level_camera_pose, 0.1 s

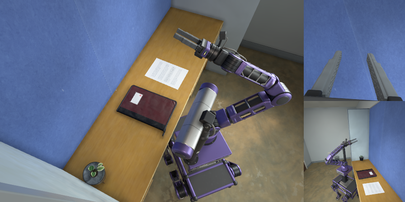R 82 591 639, -87 -30 40, 26 40 88, 50. Camera 2100, -4 87 49, 100 4 0
R520648410413470540526540588050

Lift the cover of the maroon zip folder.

R519650416414470541527540587050
